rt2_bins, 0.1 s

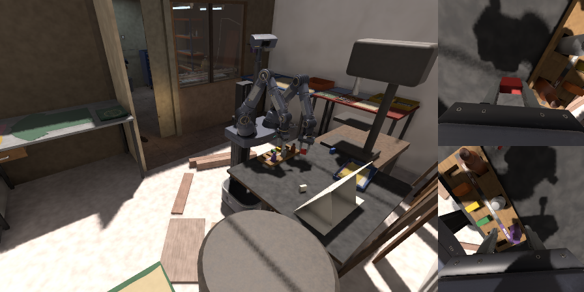R 371 -91 943, 1 1 -100, 92 -39 0, 57. L 447 92 879, 0 0 -100, -95 -32 0, 43. Base. Camera 1235 -1257 1759, -70 50 -51, 58 82 0

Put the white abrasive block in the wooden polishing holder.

0 139 123 128 128 128 113 124 128 127 138 128 128 128 168 128 128 128
